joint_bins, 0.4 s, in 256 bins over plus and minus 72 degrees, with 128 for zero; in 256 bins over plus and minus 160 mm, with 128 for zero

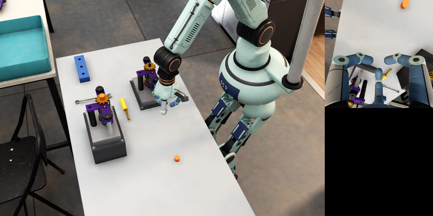R joints -9 21 109 -3 42 22, 442 69 144, 0 -1 -100, 98 -19 0, 27, tips 0 -22 132, 19 11 131, -18 11 132. Torso joints 275. Base. Camera 899 843 1147, -33 -58 -75, -87 49 1

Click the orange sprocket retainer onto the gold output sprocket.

112 142 114 125 128 147 53 128 128 128 128 128 128 128 128 128 128 128 128 128
